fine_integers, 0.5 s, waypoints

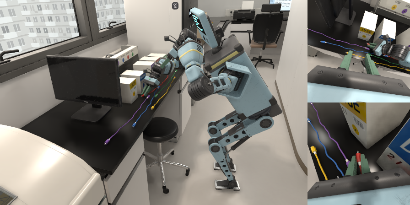R 629 181 873, 43 58 -70, 80 -59 0, 13. L 467 298 1117, 66 -5 -75, -8 -100 0, 38. Base. Camera 266 1514 1504, 20 -87 -45, -98 -19 -6
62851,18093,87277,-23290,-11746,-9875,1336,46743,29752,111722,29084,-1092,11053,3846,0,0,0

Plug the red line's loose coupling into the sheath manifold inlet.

60365,10237,101673,-25784,-6440,-10716,0,46722,29750,111736,29084,-1092,11054,3846,4,-5,4
